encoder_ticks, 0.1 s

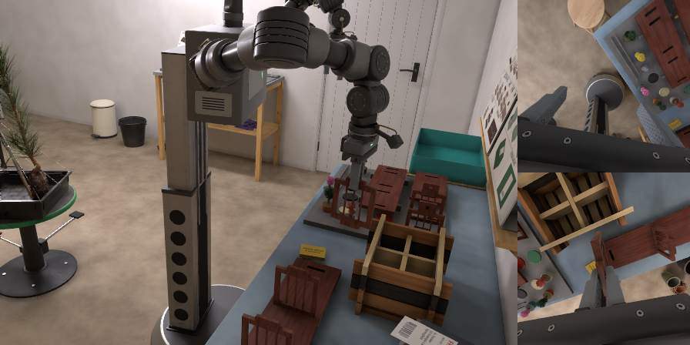R joints 121 51 -126 110 -73 14 -14, 481 -388 299, 0 0 -100, -35 -94 0, 9. L joints 149 55 -126 136 -78 33 -166, 359 361 424, 0 0 -100, 50 -87 0, 110. Torso joints 888. Base. Camera 448 -1364 732, -19 90 -40, 97 23 4
3424,2624,616,3303,1220,2209,1890,9,3747,2671,620,3595,1155,2422,161,110,888,0,0,2048

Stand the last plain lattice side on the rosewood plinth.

3424,2626,616,3313,1220,2206,1892,0,3747,2672,619,3595,1154,2422,160,110,888,0,0,2048
